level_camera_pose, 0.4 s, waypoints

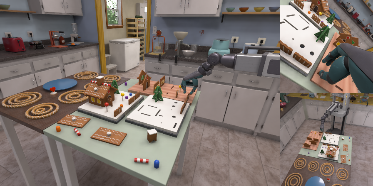R 294 379 868, 0 100 -1, -90 0 43, 22, tips 15 29 122, 24 66 123, 6 66 123, -8 31 79, -18 32 70. Base. Camera 452, 1 41 91, 100 -1 0
R574595467500600499410500543022t500500500i500500500m500500500r500500500l500500500 B500500500

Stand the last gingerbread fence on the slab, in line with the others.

R578598477500600499410500545022r500500499l500500501
